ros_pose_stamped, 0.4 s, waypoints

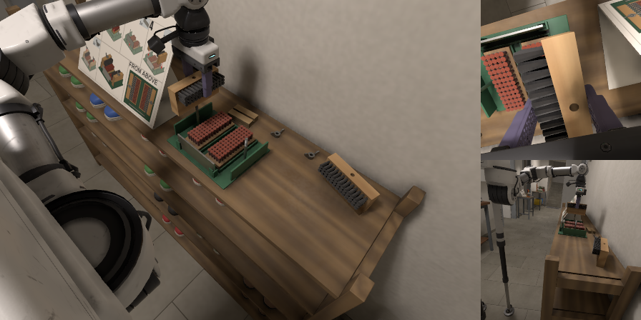R 635 258 162, 1 1 -100, 4 100 1, 56. Base. Camera 265 -187 595, 48 38 -79, 66 -75 4
pose: {position: {x: 0.6350, y: 0.2576, z: 0.1616}, orientation: {x: 0.020, y: 1.000, z: 0.004, w: 0.005}}
gripper: {position: 0.0556}
base: {forward: 0.0000, left: 0.0000, turn_left: 0.000}

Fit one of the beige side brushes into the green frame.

pose: {position: {x: 0.6345, y: 0.2578, z: 0.1190}, orientation: {x: 0.020, y: 1.000, z: 0.004, w: 0.005}}
gripper: {position: 0.0456}
base: {forward: 0.0002, left: 0.0000, turn_left: 0.000}
